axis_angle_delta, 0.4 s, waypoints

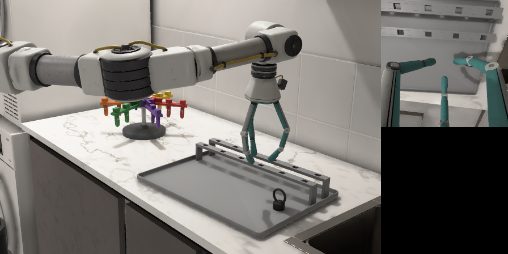R 532 -587 114, 0 1 -100, -37 -93 -1, 44, tips 0 -28 199, 25 14 200, -24 14 200. Base. Camera -357 -1445 588, 59 75 -31, 79 -62 0

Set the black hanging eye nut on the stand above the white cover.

position: -0.8 -7.8 -2.8; rotation: -0.13 0.01 -0.99 3.7; gripper: 4.4; index: 0.0 0.0 0.0; middle: 0.0 0.0 0.0
